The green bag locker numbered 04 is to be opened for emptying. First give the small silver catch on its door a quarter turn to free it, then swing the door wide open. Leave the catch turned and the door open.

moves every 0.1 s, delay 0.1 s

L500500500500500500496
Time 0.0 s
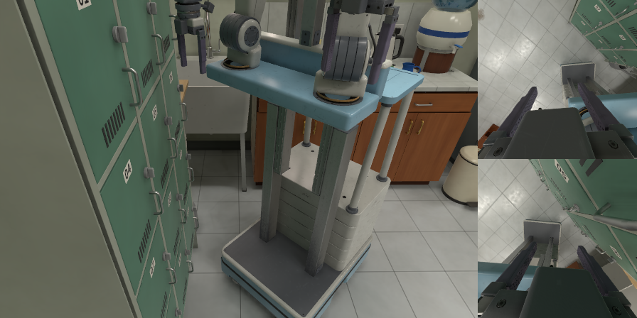C535 R465581483500600500429500571080e514481523 L548551386500600500429500571080e569479456

L493506499500503500500
L483515497500507499492
L471527495499513498500
L461536494496517498488
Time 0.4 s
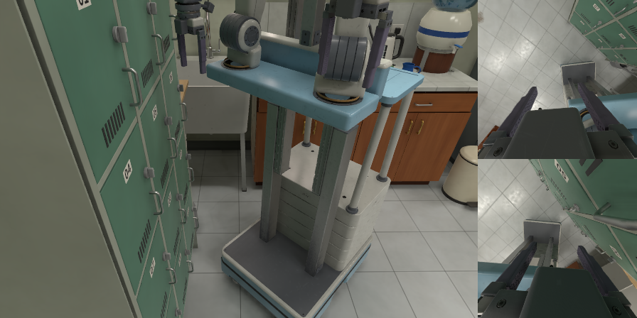C535 R465581483500600500429500571080e514480523 L545553385501600500432500574080e569479454

L455541494493520499500
L451544495491521501496
L449545496489521502500
L448546497488521504496
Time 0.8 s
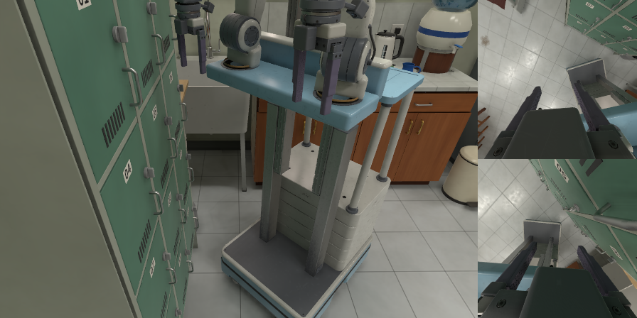C535 R465581483500600500429500571080e514480523 L530567383502600493450507586064e567479448

L447546499488520505500
L446546501489520507496
L445545503490520508500
L445545505490519510496
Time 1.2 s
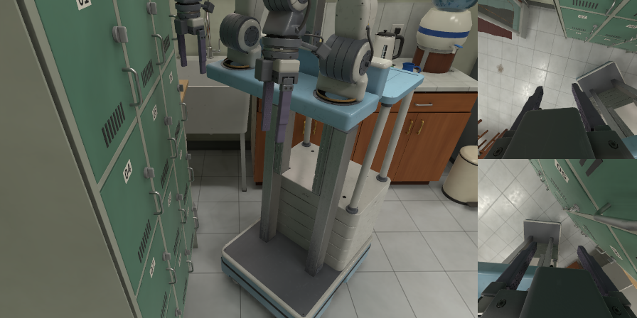C535 R465581483500600500429500571080e514481523 L513582383493598480471517594056e561479441

L445545508491518512500
L445545510492518514496
L446542512494516515500
L450538512495514515500
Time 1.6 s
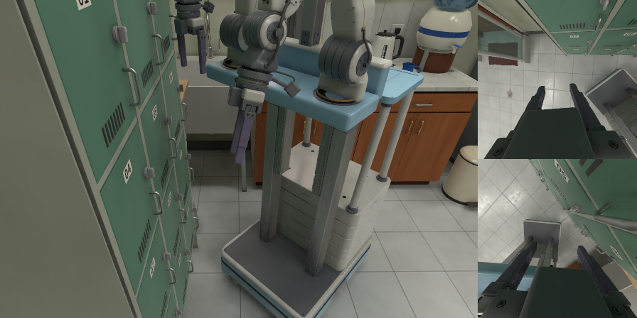C535 R465581483500600500429500571080e514481523 L495597386476594474488523597048e550482434

L453535513496513516496
L453535515497512518500
L452535517499512520496
L454533519501511522500
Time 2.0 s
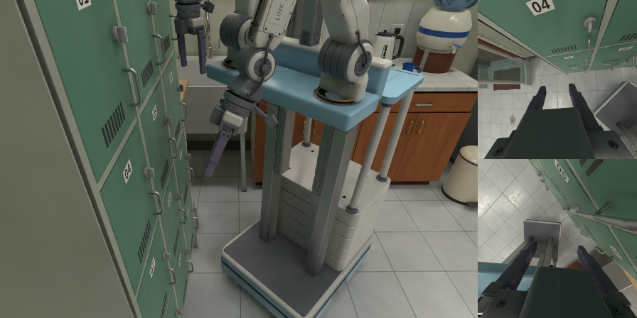C535 R465581483500600500429500571080e514481523 L479609391456587475498526596040e537487426

L456529519503509523496
L461524519504508524500
L464521517505506524496
L468517516505505524500
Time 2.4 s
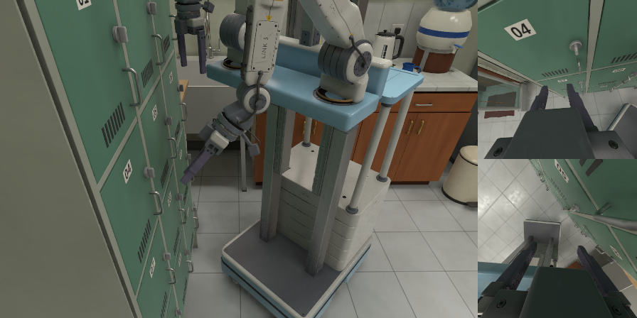C535 R465581483500600500429500571080e514481523 L465618397434573484502523597032e522498418

L471514515506504524500
L475511515507503524500
L478508513507502523500
L481505512507502523500
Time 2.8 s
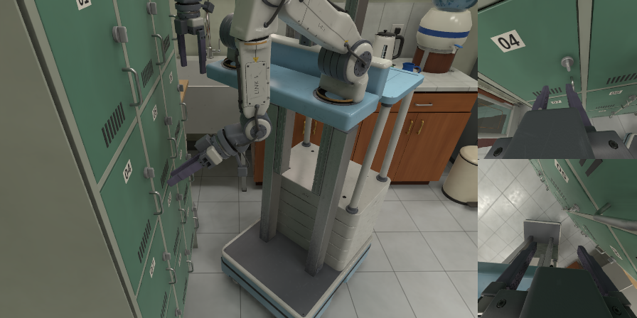C535 R465581483500600500429500571080e514481523 L456623403416554492501517599032e511513409

L484502512507502523500
L486500511507502524500
L488499510507501524500
L490497508506501524500
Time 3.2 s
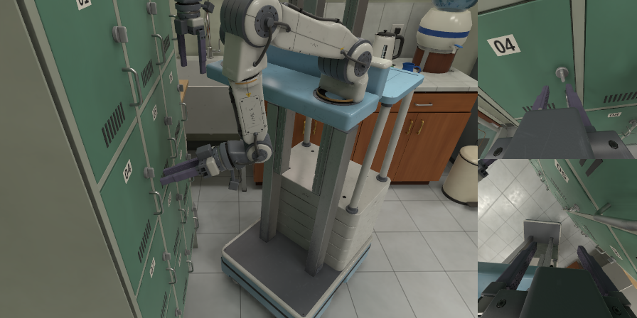C535 R465581483500600500429500571080e514481523 L450624406405531497500508600032e504529404

L492496507506501523500
L495496506505501521500
L497496505504501517500
L499498504502501511500
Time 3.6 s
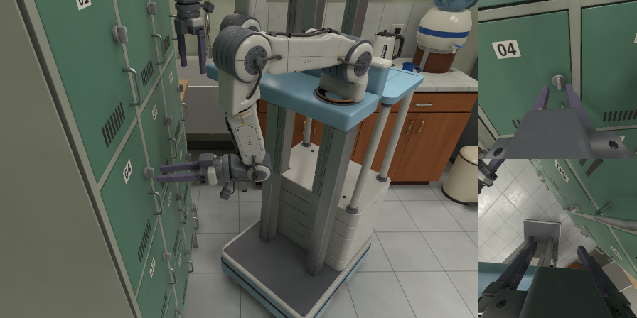C535 R465581483500600500429500571080e514481523 L448623409400507500500501600032e500545401

L499498502
hold
hold
L500500500
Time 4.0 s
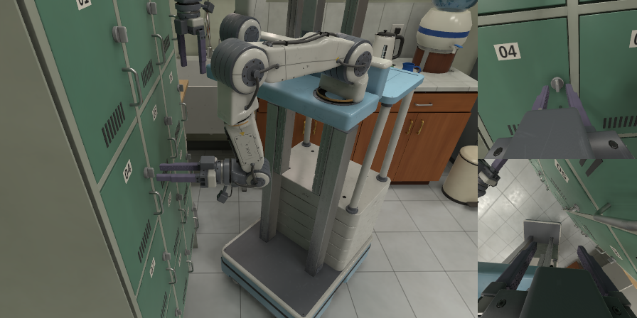C535 R465581483500600500429500571080e514480523 L447623409400500500500500600032e499551401

hold
L496500499
L490500499
L486500499
L486500499
L489500499
